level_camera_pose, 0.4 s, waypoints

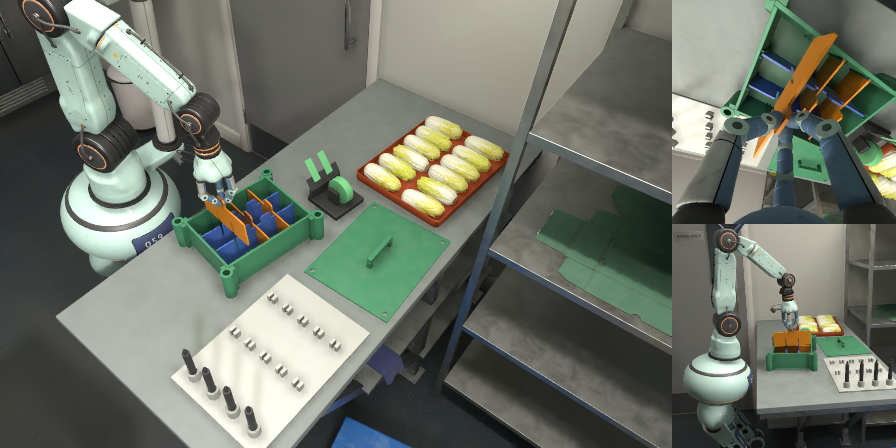R -283 950 942, 5 100 -5, 74 0 67, 0, tips 0 -9 146, 5 5 146, -5 5 145. Base. Camera 1152, 0 74 67, 100 -1 0
R429737486505600495574500567000t500500500i500500500m500500500 B500500500

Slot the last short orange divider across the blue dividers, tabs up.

R429741486504600495574500567036t500528481i469480470m530480471
